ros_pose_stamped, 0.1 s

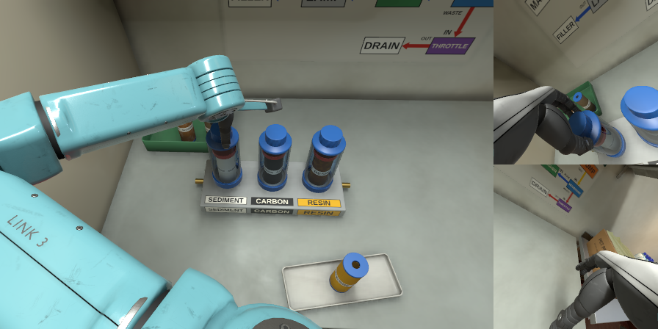R 460 -105 258, 0 0 -100, 100 0 0, 96, tips 15 -12 123, 21 106 124, 4 106 125. L 380 524 220, 0 0 -100, -67 -75 0, 51, tips 16 -14 125, 21 -80 125, 4 -80 125. Base. Camera 70 256 671, 48 32 -82, 53 -85 -2
right_pose: {position: {x: 0.4602, y: -0.1055, z: 0.2580}, orientation: {x: 0.707, y: 0.707, z: 0.000, w: 0.000}}
right_gripper: {position: 0.0960}
right_thumb: {thumb_x: 0.0150, thumb_y: -0.0120, thumb_z: 0.1231}
right_index: {index_x: 0.0212, index_y: 0.1056, index_z: 0.1243}
right_middle: {middle_x: 0.0040, middle_y: 0.1063, middle_z: 0.1253}
left_pose: {position: {x: 0.3795, y: 0.5242, z: 0.2202}, orientation: {x: 0.934, y: -0.357, z: 0.000, w: 0.002}}
left_gripper: {position: 0.0509}
left_thumb: {thumb_x: 0.0158, thumb_y: -0.0139, thumb_z: 0.1248}
left_index: {index_x: 0.0212, index_y: -0.0798, index_z: 0.1254}
left_middle: {middle_x: 0.0043, middle_y: -0.0797, middle_z: 0.1252}
base: {forward: 0.0000, left: 0.0000, turn_left: 0.000}

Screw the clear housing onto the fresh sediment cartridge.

right_pose: {position: {x: 0.4603, y: -0.1054, z: 0.2580}, orientation: {x: 0.707, y: 0.707, z: 0.000, w: 0.000}}
left_pose: {position: {x: 0.3798, y: 0.5244, z: 0.2201}, orientation: {x: 0.987, y: -0.159, z: 0.001, w: 0.002}}
left_gripper: {position: 0.0421}
left_thumb: {thumb_x: 0.0148, thumb_y: -0.0199, thumb_z: 0.1248}
left_index: {index_x: 0.0212, index_y: -0.0748, index_z: 0.1254}
left_middle: {middle_x: 0.0043, middle_y: -0.0747, middle_z: 0.1252}
base: {forward: 0.0001, left: -0.0001, turn_left: 0.000}
